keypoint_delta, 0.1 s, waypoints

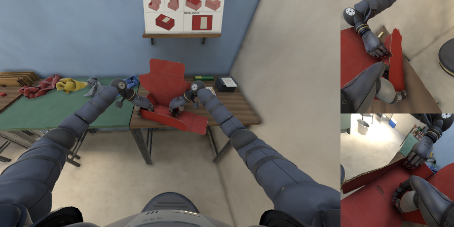R 36 539 467, 0 100 1, -100 0 2, 0, tips 16 40 123, 20 53 124, 5 50 124, -12 49 121, -27 51 109. L -153 524 453, -5 100 1, -100 -5 -4, 38, tips 19 -20 125, 21 -73 126, 4 -72 125, -12 -77 122, -28 -71 110. Base. Head 1 49. Camera 1426, 0 75 66, 100 0 0

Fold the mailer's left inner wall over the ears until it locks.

R501513501507500496498500496t500508498i500496499m500499500r499501500l500500500 L495503504478499497525500499t496512500i500487500m500487500r500490500l500484500 B500500500 E499500
